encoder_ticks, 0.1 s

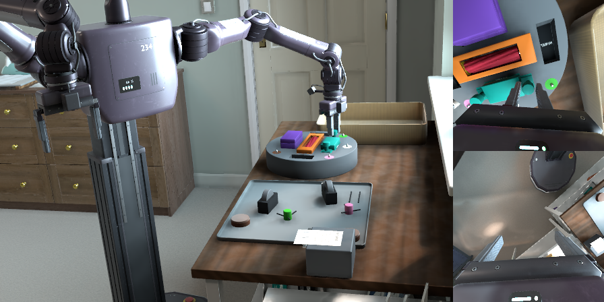R joints -10 134 22 118 -73 41 138, 399 -314 400, 0 0 -100, 0 100 0, 110. L joints 78 105 -111 64 -62 16 64, 170 735 108, 0 0 -100, -19 98 0, 31. Torso joints 758. Base. Camera 1628 -737 778, -78 53 -33, 58 81 -9
1939,3573,2300,3393,1223,2517,3613,110,2939,3237,791,2776,1346,2230,2774,31,758,0,0,2048

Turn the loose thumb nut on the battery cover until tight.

1938,3573,2300,3394,1223,2515,3614,110,3030,3241,741,2761,1314,2201,3037,31,758,0,0,2048
